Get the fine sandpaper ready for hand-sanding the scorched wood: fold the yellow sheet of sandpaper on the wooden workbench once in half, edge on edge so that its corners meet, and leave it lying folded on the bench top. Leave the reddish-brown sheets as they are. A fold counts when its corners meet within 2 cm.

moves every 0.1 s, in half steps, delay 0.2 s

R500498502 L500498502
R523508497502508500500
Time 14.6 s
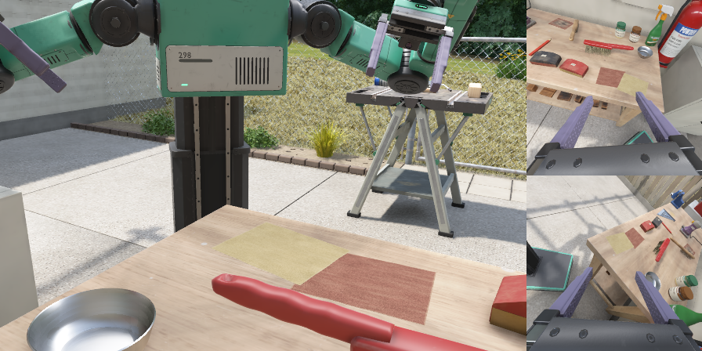C517 R431516397575566492519467408080e371517460 L545516415468563429405480525080e580519515

R560524487508520500500
R587534481512528501500
R595536481512532501500
R595532481510532500500 L501500502
R595528481511532498500
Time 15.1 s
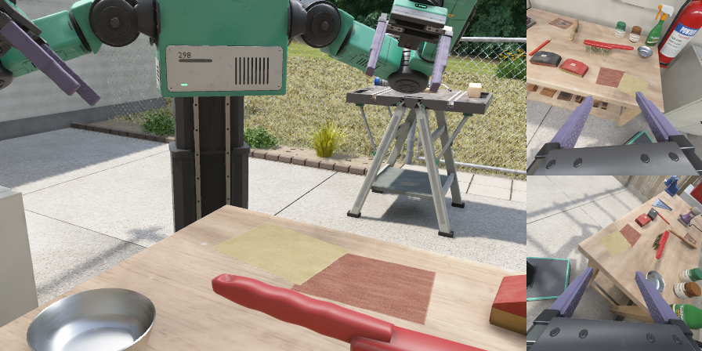C517 R444522394572568486506474404080e371516459 L545516415468563429405480525080e580519515

R582526484511530498500
R565520486508526500500e506336475
R555518486506524499500e527350471
R566522489509524498500
R575522485511530498500
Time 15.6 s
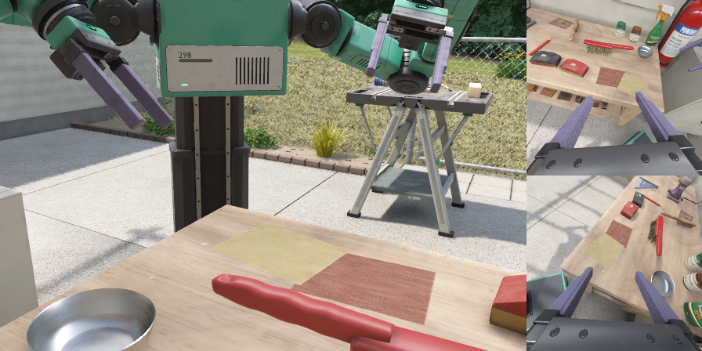C517 R465529389566570474481483403080e370489453 L545516415468563429405480525080e580519515

R583530487513532499500
R587536490510532500500
R575536495508528500500
R556530499506520499500
R540528503507514497500e559494469
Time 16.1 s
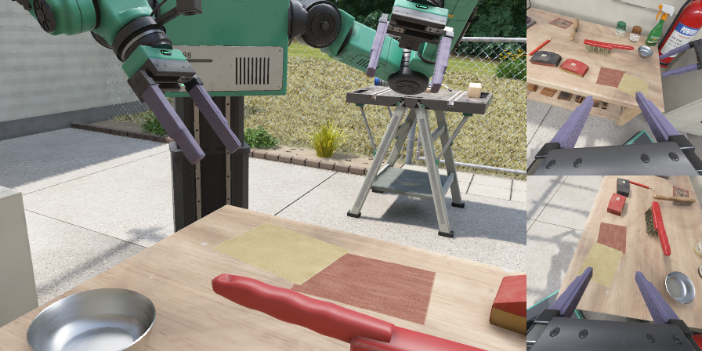C517 R485538386557574465456492411080e392460439 L545516415468564430405480524080e580519515

R533528501507514497500e531526462
R532532495504516499500e525542455
R543550494506520501500e530566441
R550560495508522500500e531586437
R534540496504516499500e519564461
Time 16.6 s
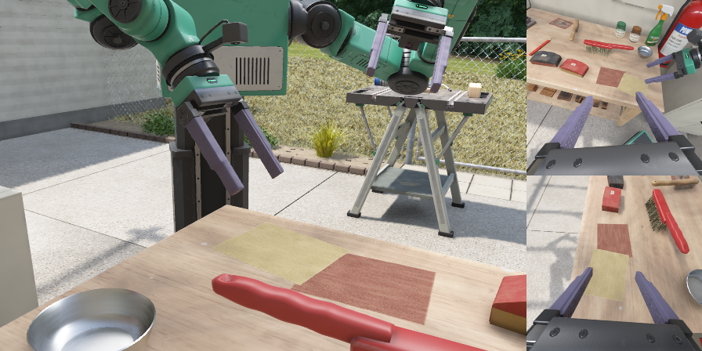C517 R496546385552576462443497418080e408459429 L545516416468563429405480525080e580519515

Re507526487
R497498503
hold
hold
hold
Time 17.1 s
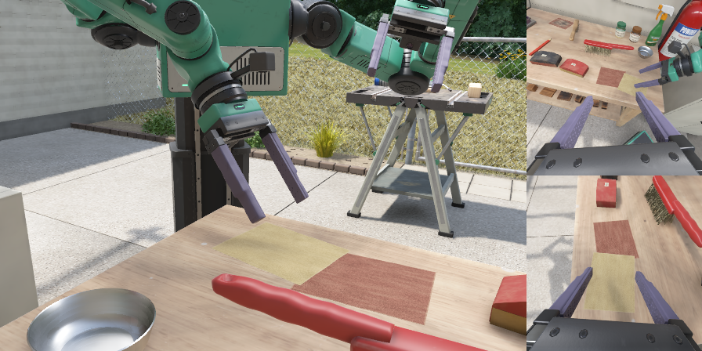C517 R502554384549577459436500423080e412471421 L546516416468563429405480525080e580519515

hold
R498498501 L498504501
Re495510503 L497512503e501512502
Re493518504 L497520503e502520500
Re490522506 L500524502e502524499
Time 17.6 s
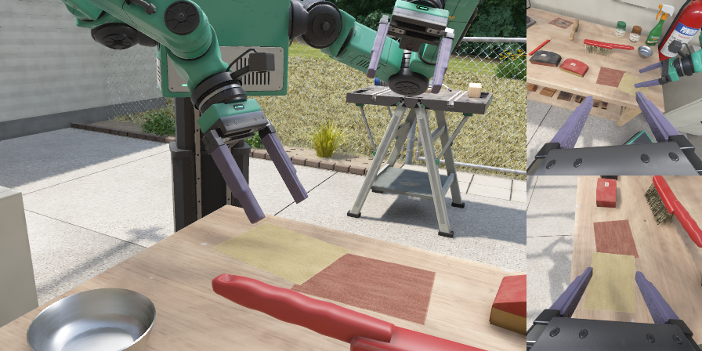C517 R502554384549577459436500423080e412471421 L546517415468563429405480525080e580519515

Re490524506 L500528502e502528500
R500496502e490528508 L498534501e502534500
Re490530508 L497538503e502538499
Re490532508 L497540503e500540498
Re490534508 L498540501e500540500
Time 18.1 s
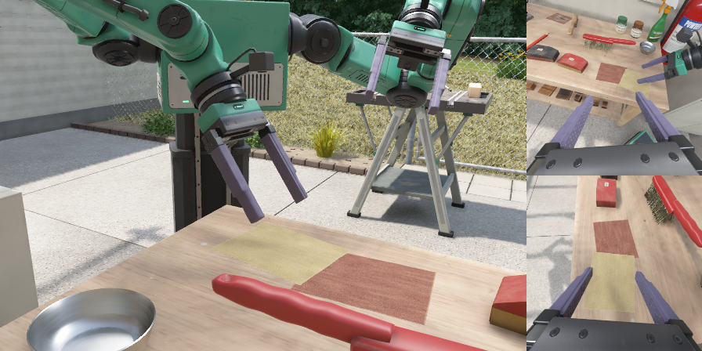C517 R502554384549577459436500423080e409477423 L546525415468563429405480525080e580527515

Re492532508 L498540501e500540500
Re492534508 L500540502e502540500
Re492534506 L500536502e502538499
Re495532505 L498532501e502534499
R498500500e497526503 L498528501e502528500
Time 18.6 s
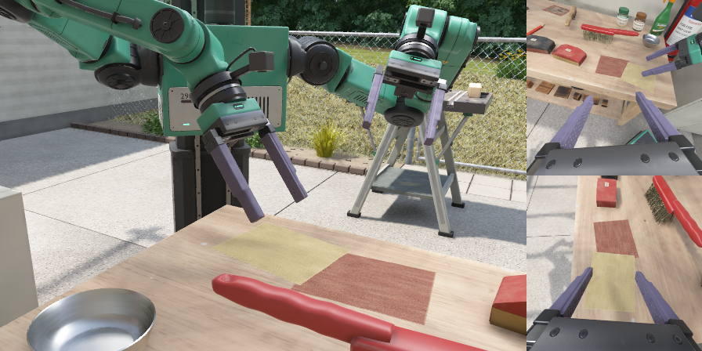C517 R502554384549577459436500423080e406485425 L546537416468563429405480525080e580538515

Re497522503 L498524501e500524500
R498500501e500516502 L498518501e500518500
Re500512502 L498512501e500512500
hold
hold
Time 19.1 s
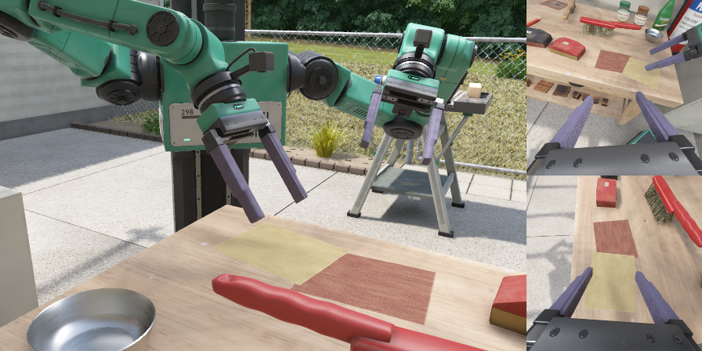C517 R502554384549577459436500423080e405491427 L545543415468563429405480525080e580546515

hold
hold
R504526499500502500500
R511548498
R508552500
R502542500
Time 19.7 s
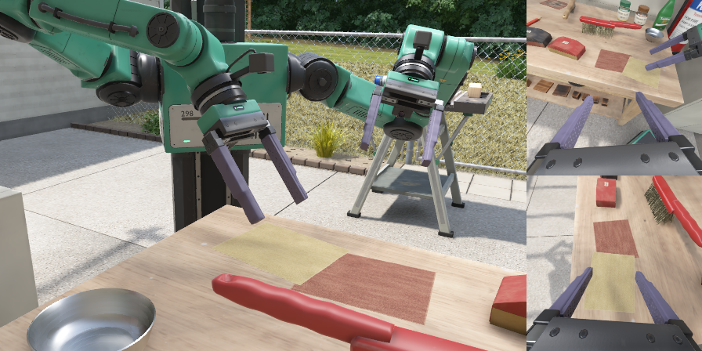C517 R503555384549577459436500423080e406492426 L545544415468563429405480525080e580546515

R497532503
R497520503 L497498503
R497510503
R498504501
hold
